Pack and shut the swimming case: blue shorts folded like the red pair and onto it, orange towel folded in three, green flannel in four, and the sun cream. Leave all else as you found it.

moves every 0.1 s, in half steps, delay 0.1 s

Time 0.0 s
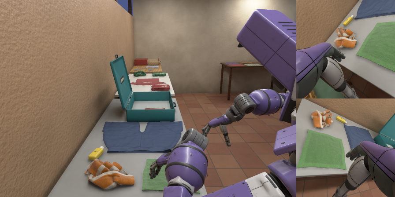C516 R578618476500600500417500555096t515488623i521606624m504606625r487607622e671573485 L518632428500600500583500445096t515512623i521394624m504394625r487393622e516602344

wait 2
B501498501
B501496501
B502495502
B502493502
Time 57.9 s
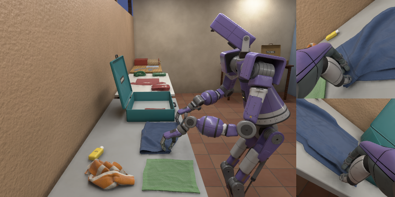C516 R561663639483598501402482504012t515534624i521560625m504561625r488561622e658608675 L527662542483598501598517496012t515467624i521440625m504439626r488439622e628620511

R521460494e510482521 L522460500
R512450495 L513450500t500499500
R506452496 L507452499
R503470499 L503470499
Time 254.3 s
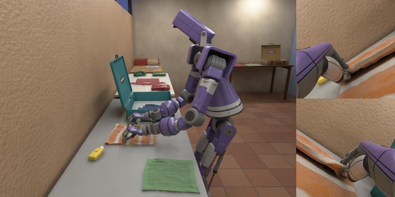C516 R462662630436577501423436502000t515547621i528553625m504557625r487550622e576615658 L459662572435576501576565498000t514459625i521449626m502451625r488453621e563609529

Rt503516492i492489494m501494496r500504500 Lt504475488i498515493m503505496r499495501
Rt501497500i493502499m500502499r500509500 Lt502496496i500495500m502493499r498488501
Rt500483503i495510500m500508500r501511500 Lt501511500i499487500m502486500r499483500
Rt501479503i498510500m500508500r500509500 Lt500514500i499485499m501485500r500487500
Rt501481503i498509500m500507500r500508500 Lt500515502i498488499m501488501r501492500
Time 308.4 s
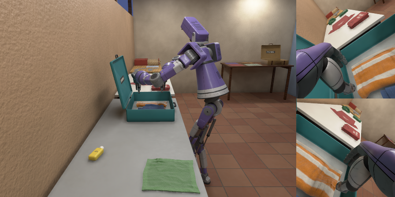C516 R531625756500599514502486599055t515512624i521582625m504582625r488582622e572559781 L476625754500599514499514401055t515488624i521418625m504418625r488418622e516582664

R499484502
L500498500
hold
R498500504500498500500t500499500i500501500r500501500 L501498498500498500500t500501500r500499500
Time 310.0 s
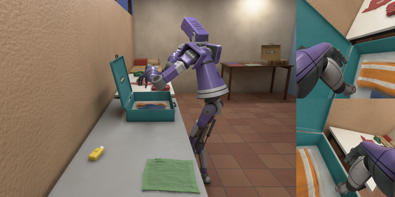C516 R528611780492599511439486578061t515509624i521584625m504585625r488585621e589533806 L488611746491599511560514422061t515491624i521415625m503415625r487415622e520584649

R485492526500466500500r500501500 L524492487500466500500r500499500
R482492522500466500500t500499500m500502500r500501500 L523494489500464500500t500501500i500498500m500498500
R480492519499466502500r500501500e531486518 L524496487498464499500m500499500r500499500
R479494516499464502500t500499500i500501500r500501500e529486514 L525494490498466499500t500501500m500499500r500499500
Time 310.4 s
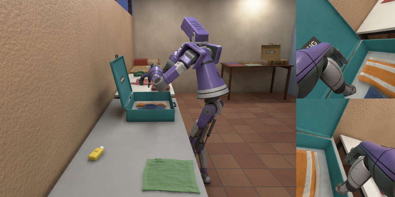C516 R525609785489599509421486560063t515508624i521586625m504586625r488586622e598530812 L492609743489599509579514440063t515492624i521414625m504414625r487414622e522588651

R480494514500464500500t500499500r500501500e525490512 L528494494500466500500t500501500
R477496515500466500500t500498500i500501500m500501500r500501500e522492511 L529496496500466500500t500502500i500499500m500499500r500499500
R477496515500466500500r500501500e516492508 L531498500498464499500t500501500r500499500
R477494515499466502500i500501500r500502500e515490505 L534496503497466501500t500501500m500499500r500498500
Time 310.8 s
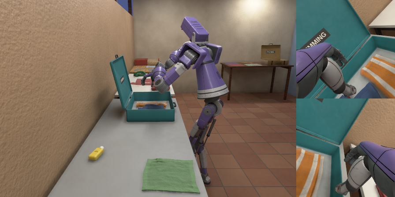C516 R520608788488599506408486537066t515507624i521587625m504587625r488587622e603528815 L498608741487599506592514462065t515493624i521413625m504413625r487413622e525592657

R480496513499468502500r500501500e513496506 L533496505497470501500t500501500m500499500r500499500
R482496509500472500500e509502504 L533492514500476500500e471470541
R486502506498476499500t500499500i500501500m500501500r500501500e505506504 L533496519501478498500t500501500i500499500m500499500r500499500e420404527
R485496508500480500500e504502502 L528494516503482499500t500501500e399352528
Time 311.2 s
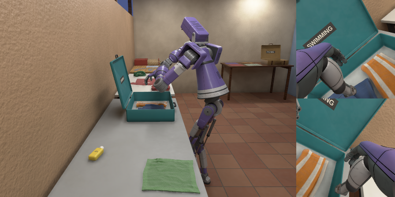C516 R516607791487599503402486516067t515506624i521588625m504588625r487589622e605527816 L506607743486599503597514483067t515494624i521413625m504412625r487411622e524593668

R488502507500484500500e500502500 L514504498499480497500e417346528
R488498505500484500500e496498498 L509504491497478496500e450382533
R489496504500482500500t500499500i500501500m500501500e495494496 L515498496497480496500t500501500i500499500m500499500r500499500e475418541
R485500504498476499500e486484488 L530498508499476497500e485418566
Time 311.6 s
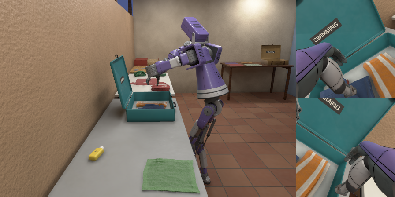C516 R513607792487599501401486502068t515505624i521588625m504588625r487589622e605526816 L510607743486599501599514498068t515495624i521412625m504412625r487411622e507564674

R479498507500470500500t500498500i500501500m500501500r500501500e472472480 L534498512498470499500t500501500i500498500m500498500e494410584
R475496510501472503500t500499500i500501500e484500492 L531498513498470499500t500501500m500499500e506428579
R479496507501476503500e503538508 L528498511498474499500e512452562
R485500504500478500500 L526498511500478500500e515466552
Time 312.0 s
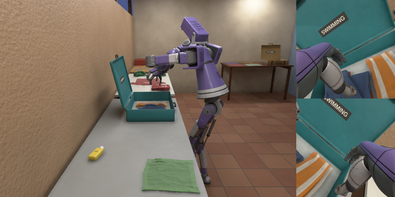C516 R508606793486599498402486483071t515504625i521590625m504589625r487590622e601524813 L516607746486599498597514518071t515496624i521410625m504410625r487410622e506548690

R490500502500484500500 L519498507500486500500e510478534
Le504490515
R498500499500498500500
L500500500
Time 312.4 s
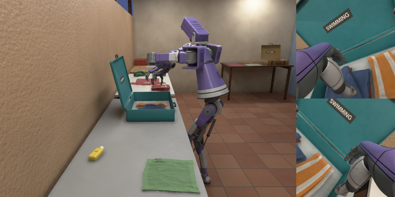C516 R507606794486599496404486474071t515504625i521590625m504589625r487590622e602532815 L519606747486599496596514526071t515496624i521410625m504410625r487410622e508543697

R502500501
hold
B496502506
B488507521
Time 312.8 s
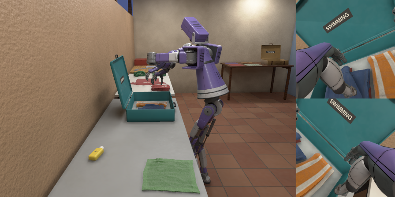C516 R507606794487599496404486474071t515504625i521590625m504589625r487590622e603532815 L519606747486599496596514526071t515496624i521410625m504410625r487410622e508543697

B477513538
B467518553
B461520562
B461520564
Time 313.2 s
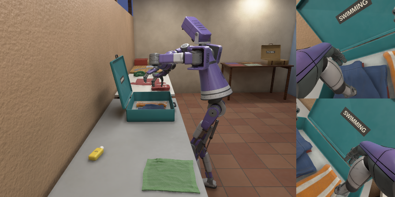C516 R502607768487599495408486462071t515504625i521590625m504589625r487590622e596532804 L520606723487599494592514538071t515496624i521410625m504410625r487410622e514543677

B463519560
B469516551
B479511535
B489506519
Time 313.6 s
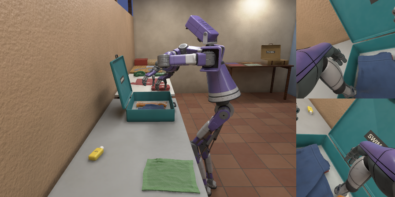C516 R501606736488599493415486449071t515504625i521590625m504589625r487590622e586532783 L526606694488599493585514551071t515496624i521410625m504410625r487410622e528543644

B498502506
B502503504
B502506510
B501511516
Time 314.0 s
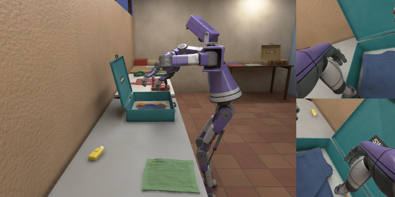C516 R499607728488599492418486445071t515504625i521590625m504589625r487590622e584532779 L526606687488599492583514555071t515496624i521410625m504410625r487410622e531543637

B501514522
B502517527
B502521532
B502523536
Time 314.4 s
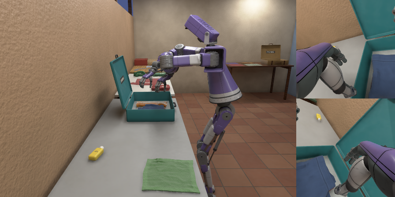C516 R494606712489599491422486439071t515504625i521590625m504589625r487590622e575532770 L523606674489599491578514560071t515496624i521410625m504410625r487410622e532543625

B502526541
B502528544
B503531549
B503532551
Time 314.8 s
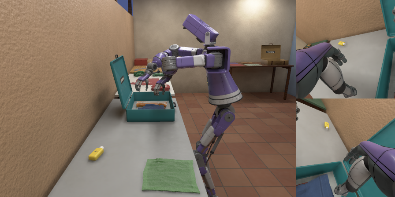C516 R487606688490599490429486431071t515504625i521590625m504589625r487590622e560532753 L521606653490599490572514568071t515496624i521410625m504410625r487410622e534543604

B503534555
B503535556
B503537559
B503538560
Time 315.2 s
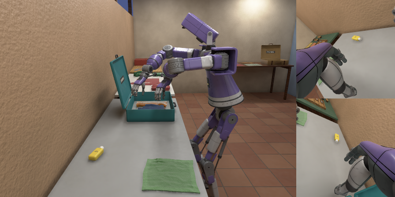C516 R481606645492599489443486419071t515504625i521590625m504589625r487590622e543532726 L521606617492599488558514580071t515496624i521410625m504410625r487410622e542543575

B503539561
B503540563
B502541564
B502539562
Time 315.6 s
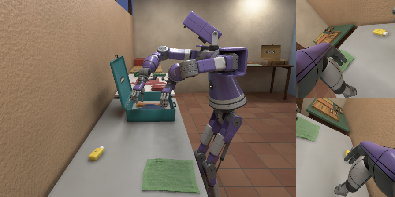C516 R484606602494599488459486410071t515504625i521590625m504589625r487590622e530532693 L528606581494599487542514590071t515496624i521410625m504410625r487410622e556543544

B503539562
B503538561
B503538559
B503536557
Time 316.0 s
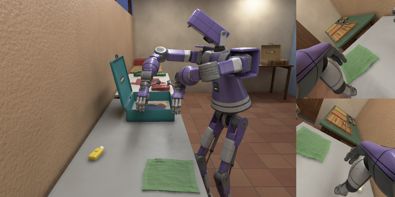C516 R494606559497599487476486404071t515504625i521590625m504589625r487590622e523532658 L541606547497599486524514596071t515496624i521410625m504410625r487410622e577543516

B503534555
B503533552
B503531548
B502529546
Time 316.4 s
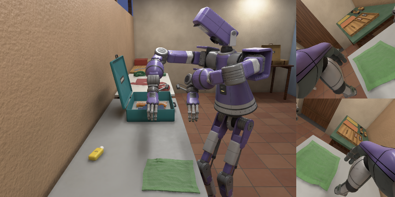C516 R510606525499599486492486401071t515504625i521590625m504589625r487590622e522532625 L558606520499599486508514599071t515496624i521410625m504410625r487410622e599543495

B502527543
B502524538
B502521534
B502518529
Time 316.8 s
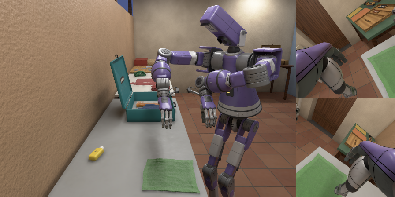C516 R526606500500599486504486401071t515504625i521590625m504589625r487590622e525532601 L574606502501599486496514599071t515496624i521410625m504410625r487410622e618543481

B502514523
B502512519
B501509514
B500505508
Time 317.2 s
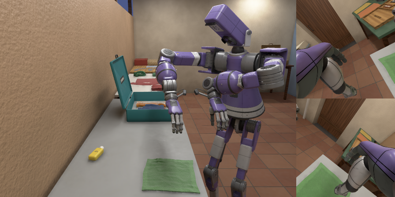C516 R535606488501599486511486402071t515504625i521590625m504589625r487590622e528532587 L583606493502599486489514598071t515496624i521410625m504410625r487410622e630543475

hold
hold
hold
hold
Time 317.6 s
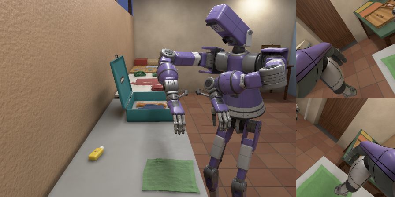C516 R536606487502599486512486402071t515504625i521590625m504589625r487590622e529532584 L584606492502599486489514598071t515496624i521410625m504410625r487410622e632543474

hold
hold
hold
hold
R502510501e493526505 L500510500
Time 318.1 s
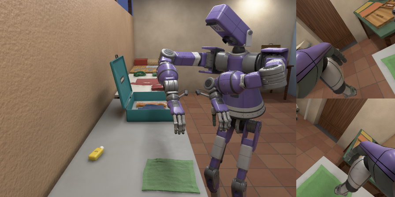C516 R536606487502599486512486402071t515504625i521590625m504589625r487590622e529532584 L584606492502599486489514598071t515496624i521410625m504410625r487410622e632543474

R502532501501500498500e481576515 L502528501501500498500e493526492
R502552501504500497500e474616521 L501546503504500497500e484538488
R499556502e477626520 L499552502e478540485
R498550499e482620518 L500550500e478538487
